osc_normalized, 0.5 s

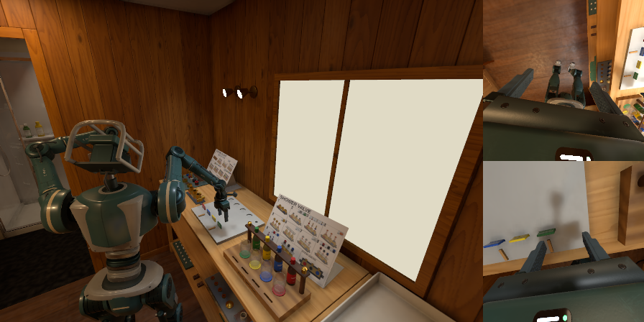R 293 -456 127, 2 -5 -100, -92 -40 0, 70. L 400 116 435, 0 0 -100, 0 -100 0, 110. Base. Camera -835 -391 893, 93 -15 -34, -16 -99 0

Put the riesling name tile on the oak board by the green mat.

[0.262, 0.113, -0.331, 0.018, 0.011, -0.013, -0.28, 0.000, 0.000, 0.000, 0.000, 0.000, 0.000, -1.00, 0.000, 0.000, 0.000]
